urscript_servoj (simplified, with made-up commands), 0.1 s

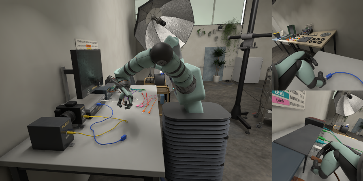R joints 126 46 -124 88 -130 96 -35, 654 -242 43, 49 -6 -87, -12 -99 0, 2, tips 15 28 90, 16 46 91, 5 38 52. L joints 150 80 -138 117 -133 136 -29, 440 410 142, 29 41 -87, 82 -57 0, 13, tips 14 -22 90, 14 -57 92, 5 -37 62. Torso joints 133. Base. Camera 302 1064 423, 10 -96 -27, -99 -10 -2
right: servoj([2.1963, 0.7984, -2.1619, 1.5439, -2.2687, 1.6773, -0.6149])
right: rq_move(250)
right: set_thumb([0.015, 0.028, 0.090])
right: set_index([0.016, 0.046, 0.091])
right: set_middle([0.005, 0.038, 0.052])
left: servoj([2.6196, 1.3990, -2.4014, 2.0496, -2.3136, 2.3800, -0.5080])
left: rq_move(215)
left: set_thumb([0.014, -0.022, 0.090])
left: set_index([0.014, -0.057, 0.092])
left: set_middle([0.005, -0.037, 0.062])
set_torso([0.133])
set_base([0.000, 0.000, 0.0000])

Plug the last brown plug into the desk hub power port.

right: servoj([2.1927, 0.7960, -2.1609, 1.5333, -2.2680, 1.6735, -0.6198])
right: rq_move(255)
right: set_thumb([0.019, 0.051, 0.075])
right: set_index([0.021, 0.026, 0.075])
left: servoj([2.6173, 1.3973, -2.4003, 2.0473, -2.3127, 2.3789, -0.5080])
left: rq_move(214)
set_base([0.000, 0.000, 0.0002])
